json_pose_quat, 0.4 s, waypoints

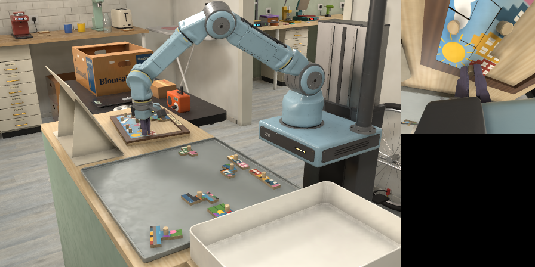R 615 -202 895, -1 0 -100, -85 -53 0, 10. Base. Camera 1134 1109 1417, -46 -81 -36, -86 50 -2
{"arm": {"position": [0.615, -0.202, 0.895], "rotation": [0.000, -0.874, 0.486, 0.004], "gripper": 0.010}, "base": [0.000, 0.000, 0.000]}

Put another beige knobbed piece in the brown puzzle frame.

{"arm": {"gripper": 0.020}}
